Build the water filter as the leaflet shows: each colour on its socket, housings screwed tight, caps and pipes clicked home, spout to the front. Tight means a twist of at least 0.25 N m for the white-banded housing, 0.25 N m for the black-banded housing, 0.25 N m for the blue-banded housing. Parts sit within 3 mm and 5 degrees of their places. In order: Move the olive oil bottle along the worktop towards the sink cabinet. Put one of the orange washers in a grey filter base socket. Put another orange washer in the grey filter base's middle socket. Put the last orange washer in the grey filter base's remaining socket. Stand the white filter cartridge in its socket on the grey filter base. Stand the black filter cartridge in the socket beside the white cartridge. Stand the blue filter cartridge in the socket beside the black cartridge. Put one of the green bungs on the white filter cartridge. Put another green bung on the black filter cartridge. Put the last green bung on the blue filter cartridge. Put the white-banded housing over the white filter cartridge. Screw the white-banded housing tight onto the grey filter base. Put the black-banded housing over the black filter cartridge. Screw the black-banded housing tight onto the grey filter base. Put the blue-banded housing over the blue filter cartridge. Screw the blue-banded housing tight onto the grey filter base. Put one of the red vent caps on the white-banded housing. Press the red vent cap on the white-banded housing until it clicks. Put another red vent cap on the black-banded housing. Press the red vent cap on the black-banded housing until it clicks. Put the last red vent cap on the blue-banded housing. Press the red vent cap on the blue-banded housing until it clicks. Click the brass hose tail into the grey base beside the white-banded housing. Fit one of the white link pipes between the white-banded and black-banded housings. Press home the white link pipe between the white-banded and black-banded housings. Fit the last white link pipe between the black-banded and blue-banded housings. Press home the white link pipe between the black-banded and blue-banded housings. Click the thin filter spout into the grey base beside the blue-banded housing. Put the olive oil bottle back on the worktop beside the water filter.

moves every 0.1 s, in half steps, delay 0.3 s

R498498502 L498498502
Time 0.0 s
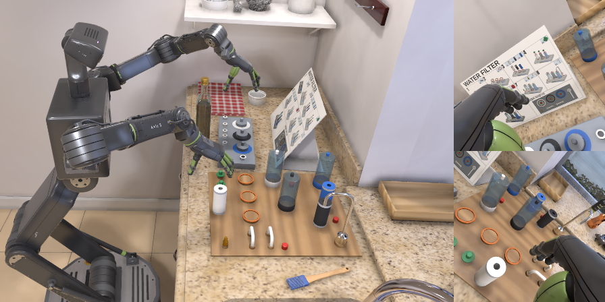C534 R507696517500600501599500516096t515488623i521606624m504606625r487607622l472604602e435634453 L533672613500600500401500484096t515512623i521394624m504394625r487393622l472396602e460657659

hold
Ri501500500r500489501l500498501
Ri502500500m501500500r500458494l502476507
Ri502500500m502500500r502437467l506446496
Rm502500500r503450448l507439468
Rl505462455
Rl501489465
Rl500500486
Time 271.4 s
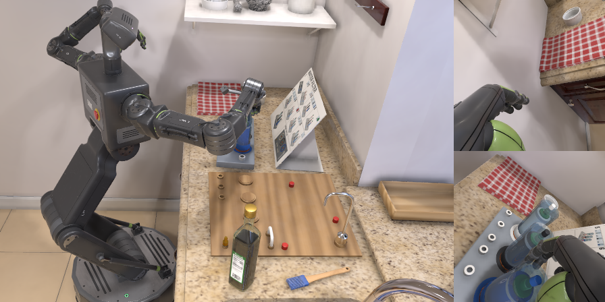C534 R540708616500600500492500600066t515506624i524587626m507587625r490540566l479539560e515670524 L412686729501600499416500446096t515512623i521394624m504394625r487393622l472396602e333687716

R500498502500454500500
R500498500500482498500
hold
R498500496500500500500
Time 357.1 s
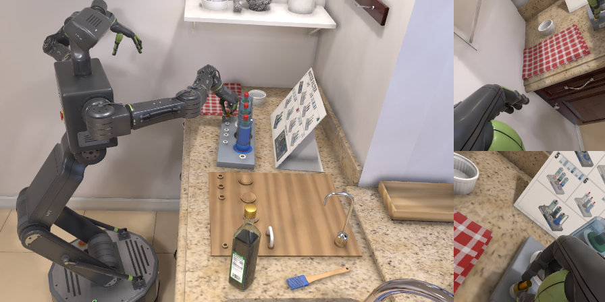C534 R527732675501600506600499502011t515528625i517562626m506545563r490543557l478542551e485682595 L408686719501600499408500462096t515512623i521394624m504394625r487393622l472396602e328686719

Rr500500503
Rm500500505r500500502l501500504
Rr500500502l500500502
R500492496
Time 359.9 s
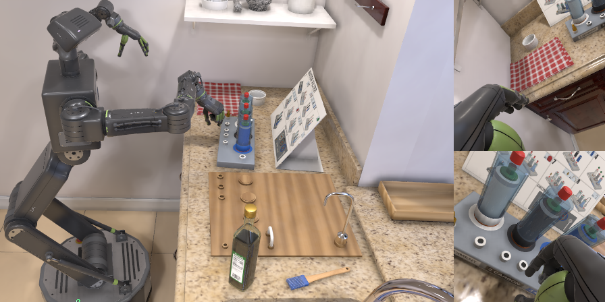C534 R509725636503600505599498484015t515526625i515568625m506543574r490540566l478539560e475678560 L416686713501600499402501478096t515512623i521394624m504394625r487393622l472396602e338686727

hold
hold
hold
hold
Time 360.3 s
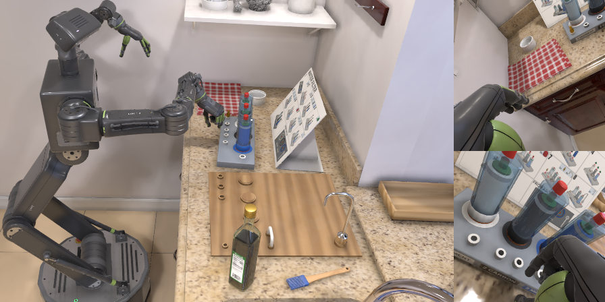C534 R511726636502600505599499484015t515526625i515568625m506543574r490540566l478539560e476678560 L418686713500600499402500479096t515512623i521394624m504394625r487393622l472396602e338686727

hold
hold
hold
Rt500496501i500506502m499500506
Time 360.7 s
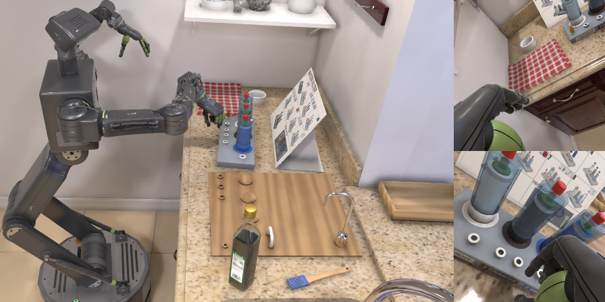C534 R510725636503600505599498484015t515526625i515568625m506543574r490540566l478539560e475678560 L417686713501600499402500479096t515512623i521394624m504394625r487393622l472396602e338686727

Rt500484502i501518502m499505524
Rt500471500i504529500m498530544
Rt500468498i505530497m498554543
Rt500477497i506520497m501555524
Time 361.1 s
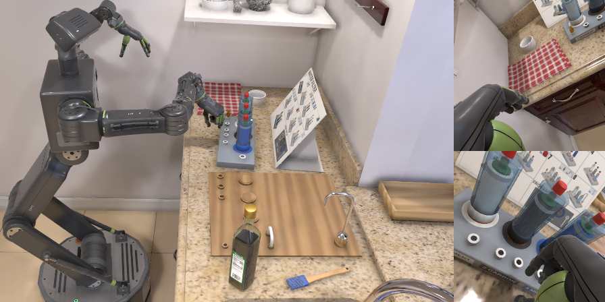C534 R510726636502600505599498484024t515520626i515576627m507543583r490540566l478539560e475678560 L417686713500600499402500479096t515512623i521394624m504394625r487393622l472396602e338686727

Ri505509498m503532505
Rm502515499
hold
R498496492t500506501i501493501m501492500
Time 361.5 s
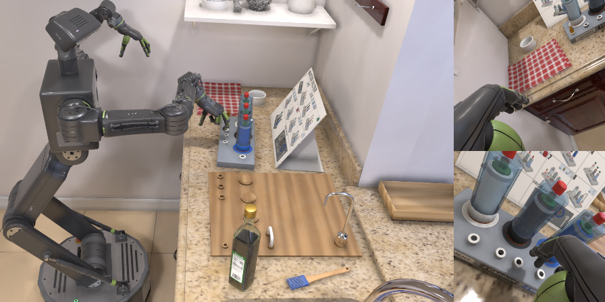C534 R510726636502600505599498484096t515489623i522605624m505601626r490540566l478539560e475678560 L417686713500600499402500479096t515512623i521394624m504394625r487393622l472396602e338686727

R496490476t500517501i500488501m500488500
R497486455500498498500i500486500m500488500
R496486427500496498500t500512500i500488500m500488500
R498488403500496498500t500513500i500488500m500488500
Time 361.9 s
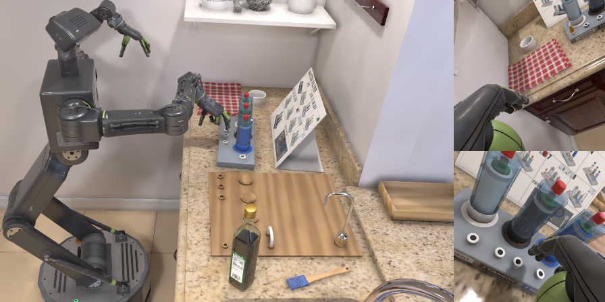C534 R510725634503600505599498484088t515495624i524598626m506597625r490540566l478539560e476678558 L417686713500600499402500479096t515512623i521394624m504394625r487393622l472396602e338686727

R501490388500496498500t500515500i500487500m500488500e492490397
R503492382500496498500t500513500i500488500m500488500
R507492381498496499500t500510500i500489500m500488500
R509492382498496499500t500501500i500499500m500499500
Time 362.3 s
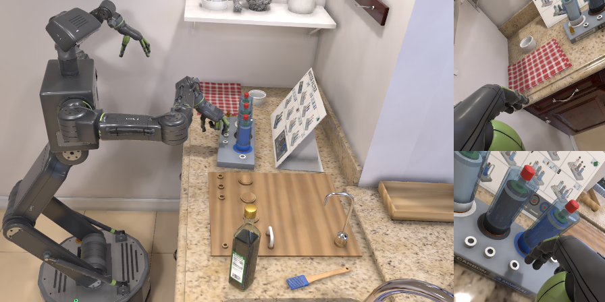C534 R510723615505600504599496487054t515513624i524582625m506583625r490540566l478539560e475676538 L417686713500600499402500479096t515512623i521394624m504394625r487393622l472396602e338686727

R513496381498496499500t501507499i500496499m500497499r500500498l501500498e456498390 L498498499
R515498381500496498500t500500499i500499500m500498500r500500501l501500500e446496394
R517496380499496496500t500506499i500495500m500494499r500500499l501500499
R520496382499494496500t500499501i500498501m500497501r500500501l500500501
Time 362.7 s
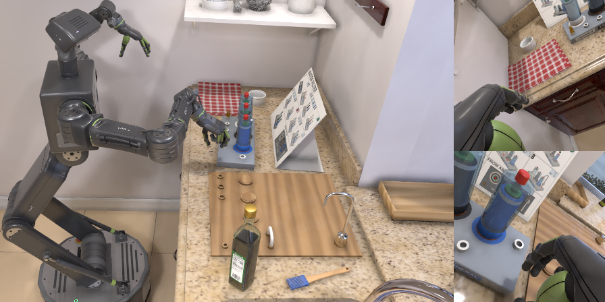C534 R512722589506600503599494490038t515522624i524574625m506575625r490540565l478539559e468677514 L417686713500600499402500479096t515512623i521394624m504394625r487393622l472396602e338686727

R522498383t500504500i500498500m500499500
R524500383498496499500t500498501
R528500384497496497500i500501500
R531500385499496496500i500501500
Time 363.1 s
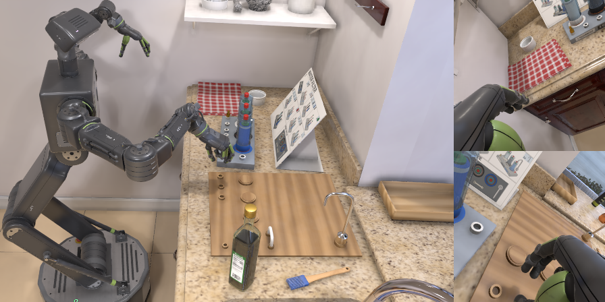C534 R517721563508600503599492494031t515525624i524570626m506570625r490540566l479539559e454678494 L417686712500600499402500479096t515512623i521394624m504394625r487393622l472396602e338686727

R533500386499496496500
R533502386500496498500e449498471
R536502388500496498500
R540504389499496496500
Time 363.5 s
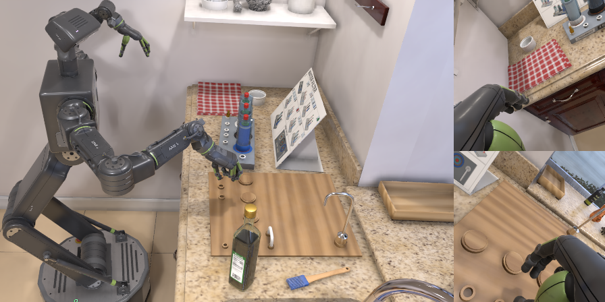C534 R524722538511599502599489497032t515523625i524571625m506570625r490540566l479539560e440680482 L417686712500600499402500479096t515512623i521394624m504394625r487393622l472396602e338686727

R543508392497496497500
R545506394497496497500
R543508402499496496500
R539510416499496496500
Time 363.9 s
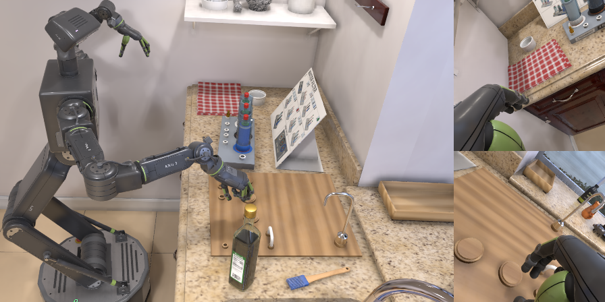C534 R533723513512599502599488500032t515523625i524571625m506570625r490540566l479539560e434680479 L417686712500600499402500479096t515512623i521394624m504394625r487393622l472396602e337686727

R530512439
R520512464500498498500
R509506485
hold
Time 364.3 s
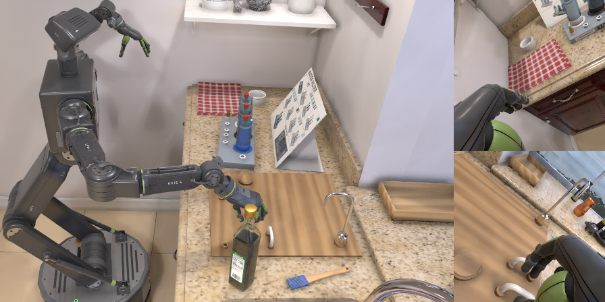C534 R542725495514599502599486503032t515523625i524571625m506570625r490540566l479539560e436681480 L417686712500600499402500479096t515512623i521394624m504394625r487393622l472396602e337686727

hold
R498498500
hold
R498502500t500506500i500495500m500496500e500510500 Le512508505
